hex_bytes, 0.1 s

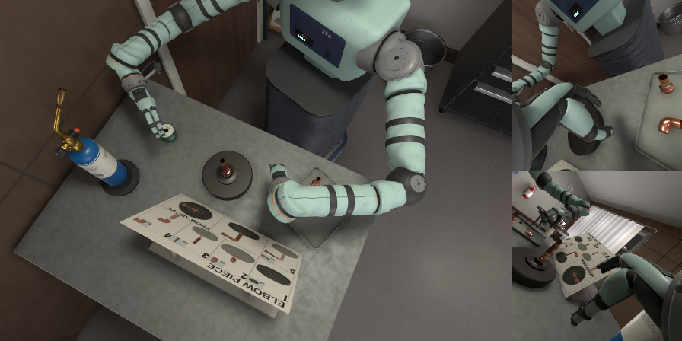R -283 814 412, 24 82 -52, 33 -57 -75, 81, tips 13 -10 103, 18 89 104, 3 90 105. L 58 847 250, 0 100 -3, 21 -3 -98, 40, tips 13 -13 104, 18 -65 105, 3 -65 105. Base. Camera 979, -1 95 32, 100 1 0

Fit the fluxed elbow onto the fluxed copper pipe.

8008008008008008000008008008008008008008008008008868508667D97FB83780C800800800800800800800800800800800800
